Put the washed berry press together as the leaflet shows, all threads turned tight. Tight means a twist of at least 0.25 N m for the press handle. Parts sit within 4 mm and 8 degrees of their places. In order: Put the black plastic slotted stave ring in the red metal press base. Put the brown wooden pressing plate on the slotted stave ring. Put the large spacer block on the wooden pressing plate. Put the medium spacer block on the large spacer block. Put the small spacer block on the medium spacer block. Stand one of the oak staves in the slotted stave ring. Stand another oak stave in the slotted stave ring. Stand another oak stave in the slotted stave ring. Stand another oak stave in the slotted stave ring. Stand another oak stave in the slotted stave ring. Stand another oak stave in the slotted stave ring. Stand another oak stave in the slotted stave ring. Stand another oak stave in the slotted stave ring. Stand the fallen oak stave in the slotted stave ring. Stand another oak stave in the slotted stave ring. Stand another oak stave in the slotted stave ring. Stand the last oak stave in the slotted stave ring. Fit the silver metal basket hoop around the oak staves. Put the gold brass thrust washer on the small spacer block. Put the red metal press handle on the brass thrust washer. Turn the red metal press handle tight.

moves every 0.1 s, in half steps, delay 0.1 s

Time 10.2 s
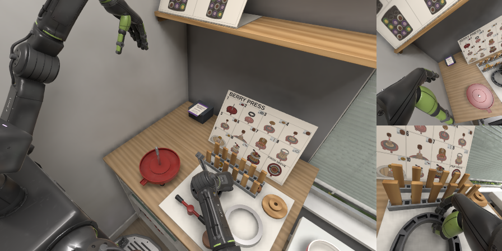C544 R536693356493595530597499525025t515526624i524567625m506565626r490540566l478539560e526651259 L457560402489597479450477416096t515512623i521394624m504394625r487393622l472396602e397558371

Rt500504500i500496500m500500499
Rt500504500i500496500
Rt500499500i500495500m500502500
Ri500495500
Rt499500500i500499500
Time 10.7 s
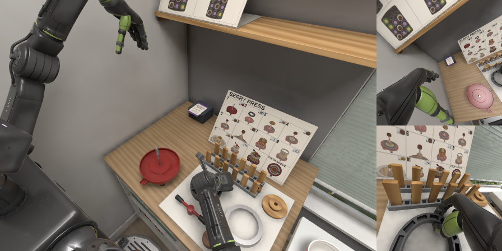C544 R536693356493595530597499525019t515529624i524561626m506565625r490540566l478539560e526651259 L457560402489597479450477416096t515512623i521394624m504394625r487393622l472396602e397558371

Rt500508499i499498499m500497499r500500499l500500499
Rt501514497i499496498m500494498r500500497l501500497
Rt501513496i499495498
Rt501512497i499492498m500494498r500500497l501501497
Rr500500497l501501497
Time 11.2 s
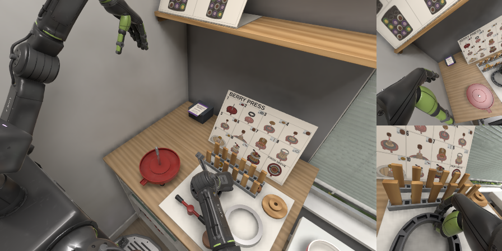C544 R536693356492595530597500525015t515532624i523560625m507563625r490540564l479539557e526651259 L457560402489597479450477416096t515512623i521394624m504394625r487393622l472396602e397558371

hold
Rm499495498r500500497l500500498
R498492500
R498464500r500501497l500500498
R496432499500498500500e513470504
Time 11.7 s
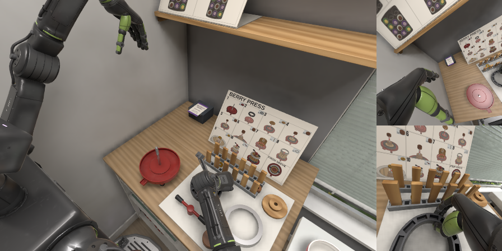C544 R536692356492595530597500525015t514531624i524559626m506563625r490540559l479540554e526650259 L457560402489597479450477416096t515512623i521394624m504394625r487393622l472396602e397558371

R482412497500492500500t502514495r500501498l500501498
R466406497500486500500t504517495r500501498
R446410497500482500500t504519494i499493497m500494498l500501499
R429420503500480502500t504520493r500501499l500501499
R421426510500480502500r500502499
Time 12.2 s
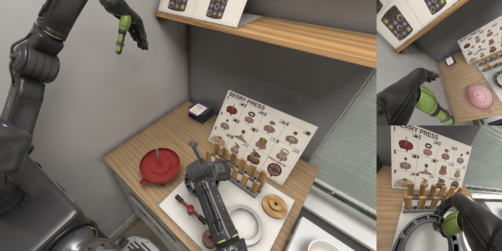C544 R527670356490595530593499536014t514531624i524558625m506562624r490542556l478541551e530643260 L457560402490597479450477416096t515512623i521394624m504394625r487393622l472396602e397558371

R419428513500480500500
R420430521500482500500
R419432527498484502500e500482577
R420436534498484502500e494476586
R421440540500484500500t505519494e488472589
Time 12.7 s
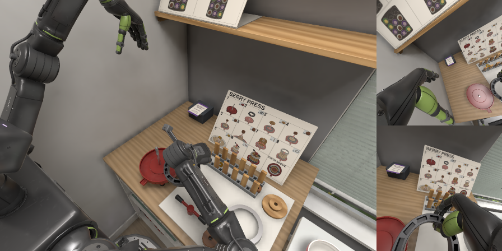C544 R506652361484595527586500551014t514531624i524558625m506562624r490543556l478542551e530639275 L457560402489597479450477416096t515512623i521394624m504394625r487393622l472396602e397558371

R421444548500484500500e488452585
R422448554500484502500e487430579
R427454561500486502500e477440579
R432464568500488500500e464464583
R437488575500488500500e459486576
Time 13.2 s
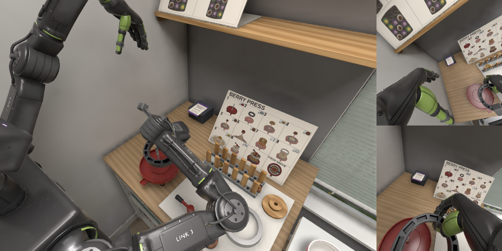C544 R486639376481595524578500562014t515531624i524559625m506562624r490543556l478542551e526626298 L457560402489597479450477416096t515512623i521394624m504394625r487393622l472396602e397558371

R448518573500490500500
R471554544500492500500
R490582515
R500592498
R503584494
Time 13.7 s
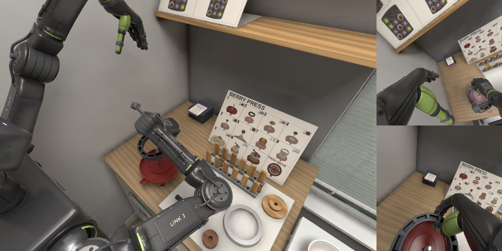C544 R477651389480595522574500568014t515531624i524559625m506562624r490543556l478542551e519630309 L457560403490597479450477416096t515512623i521394624m504394625r487393622l472396602e397558371

R501574496e501536482
R498564498e497540483
R498554498
R498544498
R498524498
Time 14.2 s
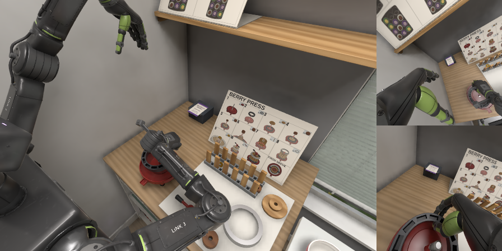C544 R477669388480595523574500568014t515531624i524559625m506562624r490543556l478542551e518642304 L457560402490597479450477416096t515512623i521394624m504394625r487393622l472396602e397558371

hold
hold
hold
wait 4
R497504495500498498500
R493510491499498494500
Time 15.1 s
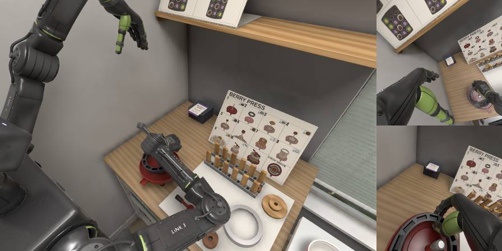C544 R477672388480595523574500567014t515531624i524559625m506562624r490543556l478542551e518643304 L457560402490597479450477416096t515512623i521394624m504394625r487393622l472396602e397558371

R492514489499498494500
R491512491499496494500
R495512493
R499512496
R500510498
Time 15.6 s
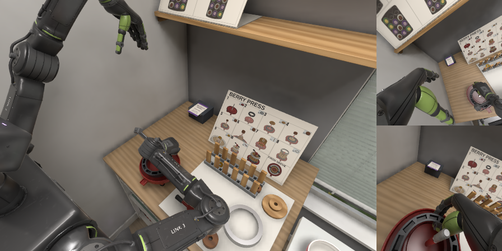C544 R476676386484596522572496569014t515531624i524559625m506562624r490543556l478542551e518645303 L457560402490597479450477416096t515512623i521394624m504394625r487393622l472396602e397558371

R502508502
R503504505
R505504505
R506506503
R506510503
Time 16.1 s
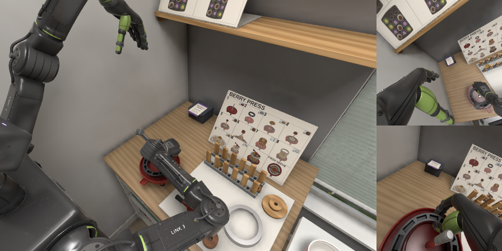C544 R477679387484596522572496569014t515531624i524559625m506562624r490543556l478542551e517646302 L457560402490597479450477416096t515512623i521394624m504394625r487393622l472396602e397558371

R504514503
R502516500
R500514500
R500512500
Rt502518494i498490497
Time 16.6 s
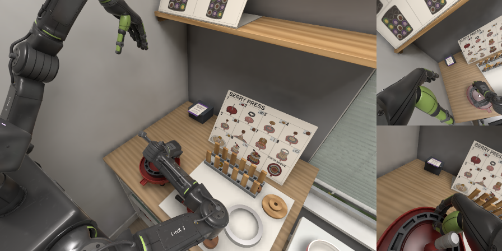C544 R479683388484596522572497569014t516532624i524560625m506562625r490543556l478542551e517648301 L457560402490597479450477416096t515512623i521394624m504394625r487393622l472396602e397558371

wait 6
Rt501513496i498492497m500495498
Rt500505499i499497499m500498499
Rt500499500i500501500m500501500
Rt500497500i500503500m500503500
Rt500496500i500504500m500505500
Rm500503500
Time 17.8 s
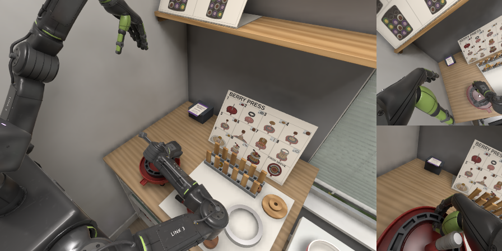C544 R479684388484596522572497569019t516529624i524562626m506565625r490543556l478542551e517649301 L457560402490597479450477416096t515512623i521394624m504394625r487393622l472396602e397558371

Rm500501500
Ri500501500
R498494498
R498472498
R498448500i500502500r500499502l500499501e506472513
R496428499r500496504l501498505e507462517
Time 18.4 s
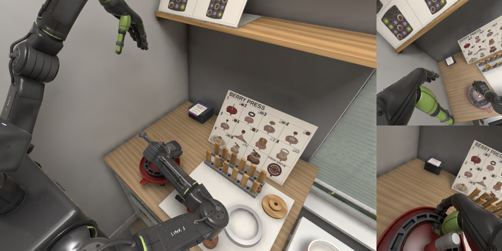C544 R479682388484596522572497569024t515527624i524565626m506566625r490543556l478542551e517648302 L457560402490597479450477416096t515512623i521394624m504394625r487393622l472396602e397558371

R498414498r500499505l500499504e507458519
R498408498500500498500r500499503l501498504e505456521
R498408498r500501504l501499504e503454521
R498412500l501499504e501452520
R498424500r500500503
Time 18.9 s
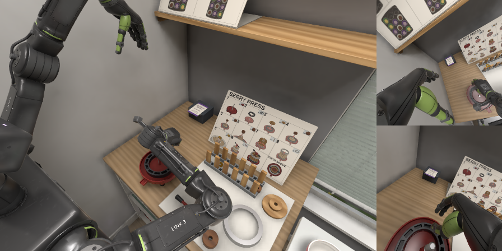C544 R479660388484596522572496569025t515527624i524567626m506566625r490541562l479539557e519636307 L457560402490597479450477416096t515512623i521394624m504394625r487393622l472396602e397558371

R498454498
Rr500499502
hold
hold
hold
hold
